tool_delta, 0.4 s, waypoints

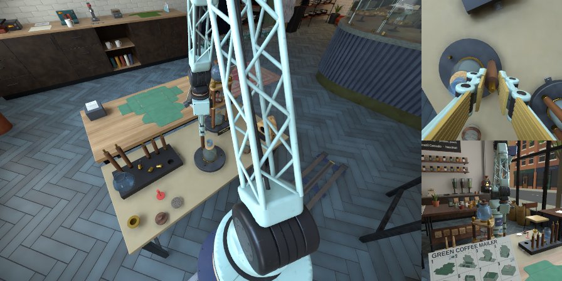R -51 656 661, 0 100 0, -12 0 99, 23. Base. Camera 1581, 0 75 66, 100 0 0

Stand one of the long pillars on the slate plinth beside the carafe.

R500500500500500500515
